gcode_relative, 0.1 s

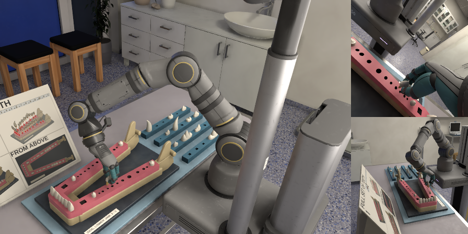R 321 260 925, 0 0 -100, -99 12 0, 9, tips 13 28 104, 20 49 106, 6 51 105. Base. Camera -247 708 1608, 51 -67 -54, -77 -64 7

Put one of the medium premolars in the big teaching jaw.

G91 G1 X0.2 Y-0.5 Z-2.1 A0.0 B0.0 C0.0 S0.0
